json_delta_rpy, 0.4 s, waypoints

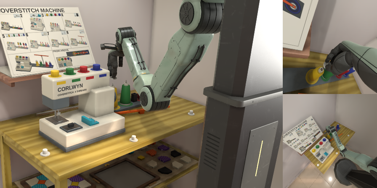R 726 -118 194, 10 -4 -99, 92 -39 11, 7, tips 20 42 148, 31 66 150, 8 70 149, -13 52 68. Base. Camera -598 759 615, 74 -60 -31, -61 -79 6

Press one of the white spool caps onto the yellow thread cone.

{"arm": {"position": {"x": -5.6, "y": 5.0, "z": -3.0}, "rotation": {"roll": 0.2, "pitch": 0.4, "yaw": 0.0}, "grip": 0.00, "thumb": {"thumb_x": 1.0, "thumb_y": 8.0, "thumb_z": -2.0}, "index": {"index_x": -1.0, "index_y": -4.0, "index_z": -1.0}, "middle": {"middle_x": 0.0, "middle_y": -5.0, "middle_z": -2.0}, "ring": {"ring_x": 0.0, "ring_y": 0.0, "ring_z": -1.0}}, "base": {"forward": -0.2, "left": 0.0, "turn_left": 0.0}}
